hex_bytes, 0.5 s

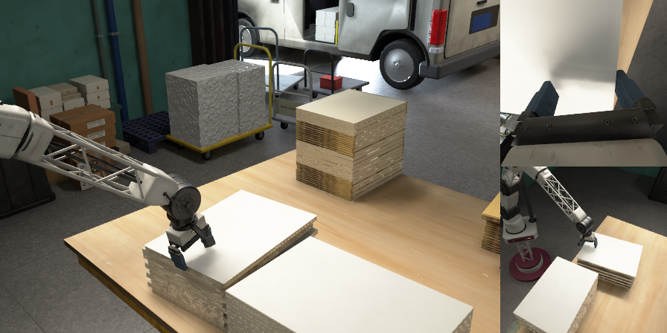R -178 792 1218, 13 98 16, -61 21 -76, 94. Camera 1765, -1 41 91, 100 3 0

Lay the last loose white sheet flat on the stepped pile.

7F6A5C341800800800010
